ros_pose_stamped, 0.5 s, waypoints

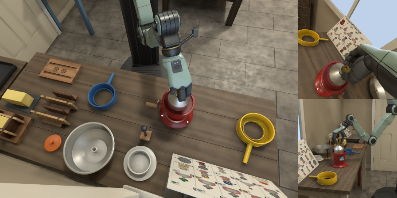R 672 214 237, 0 4 -100, 97 23 1, 30, tips 19 30 149, 31 79 151, 8 79 150, -13 52 68. Base. Camera 1028 131 847, -46 -6 -88, -2 100 -6
pose: {position: {x: 0.6716, y: 0.2137, z: 0.2365}, orientation: {x: -0.620, y: -0.784, z: -0.017, w: 0.011}}
gripper: {position: 0.0297}
thumb: {thumb_x: 0.0193, thumb_y: 0.0301, thumb_z: 0.1488}
index: {index_x: 0.0310, index_y: 0.0786, index_z: 0.1506}
middle: {middle_x: 0.0081, middle_y: 0.0792, middle_z: 0.1498}
ring: {ring_x: -0.0134, ring_y: 0.0522, ring_z: 0.0675}
base: {forward: 0.0000, left: 0.0000, turn_left: 0.000}

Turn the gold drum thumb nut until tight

pose: {position: {x: 0.6717, y: 0.2137, z: 0.2366}, orientation: {x: -0.620, y: -0.784, z: -0.017, w: 0.010}}
gripper: {position: 0.0681}
thumb: {thumb_x: 0.0192, thumb_y: 0.0105, thumb_z: 0.1488}
index: {index_x: 0.0310, index_y: 0.0996, index_z: 0.1498}
middle: {middle_x: 0.0082, middle_y: 0.1003, middle_z: 0.1498}
ring: {ring_x: -0.0133, ring_y: 0.0487, ring_z: 0.0785}
